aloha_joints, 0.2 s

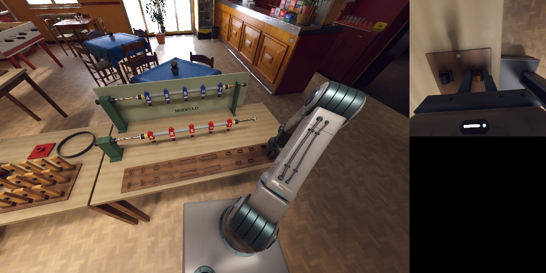R joints 47 46 8 107 -13 28 53, 432 -318 29, 0 0 -100, -99 -13 0, 26. Torso joints 537. Base. Camera 1 143 765, 65 -6 -76, -9 -100 0
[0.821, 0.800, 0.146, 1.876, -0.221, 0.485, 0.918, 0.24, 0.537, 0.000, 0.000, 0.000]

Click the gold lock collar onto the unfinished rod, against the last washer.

[0.825, 0.767, 0.153, 1.879, -0.212, 0.515, 0.911, 0.00, 0.537, 0.000, 0.000, 0.000]
